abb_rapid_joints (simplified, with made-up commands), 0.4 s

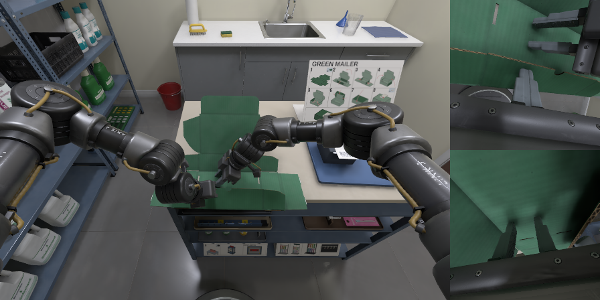R joints 80 12 -110 82 -38 4 71, 538 25 898, 2 51 -86, -100 2 -1, 30. L joints 88 17 -119 121 -47 -43 5, 458 52 932, 41 -32 -86, -2 -94 34, 0. Torso joints 826. Base. Head 0 48. Camera 126 -1 1521, 67 0 -74, 0 -100 0
T_ROB_R: MoveAbsJ [80.2,12.3,-109.8,82.0,-38.1,3.6,70.5], v10, fine, tool0;
T_ROB_R: g_MoveTo 29.9;
T_ROB_L: MoveAbsJ [87.8,17.0,-118.9,121.2,-46.6,-43.3,4.7], v10, fine, tool0;
T_ROB_L: g_MoveTo 0.0;
Set_torso [826.5];
Set_base [0.0,0.0,0.0];
Set_head [-0.1,48.1];

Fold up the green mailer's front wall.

T_ROB_R: MoveAbsJ [79.5,11.6,-110.4,80.3,-38.1,4.2,69.9], v20, fine, tool0;
T_ROB_L: MoveAbsJ [86.7,16.1,-119.2,117.4,-46.1,-43.1,2.0], v40, fine, tool0;
